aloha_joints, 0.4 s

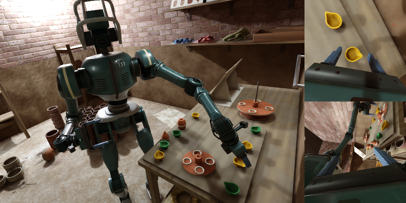R joints -33 8 17 125 -68 88 -16, 234 -128 184, 19 98 11, 35 4 -93, 110. L joints 64 33 -70 52 -138 83 99, 606 409 71, 12 45 -89, 98 -21 2, 79. Torso joints 410. Base. Camera 1008 -94 655, -86 28 -43, 37 92 -13
[1.110, 0.582, -1.220, 0.914, -2.406, 1.442, 1.727, 0.72, -0.579, 0.139, 0.295, 2.180, -1.190, 1.527, -0.278, 1.00, 0.410, 0.000, 0.000, 0.000]

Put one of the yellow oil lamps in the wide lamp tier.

[1.078, 0.563, -1.230, 0.863, -2.416, 1.372, 1.712, 0.72, -0.579, 0.139, 0.295, 2.180, -1.190, 1.527, -0.278, 1.00, 0.410, 0.000, 0.000, 0.000]
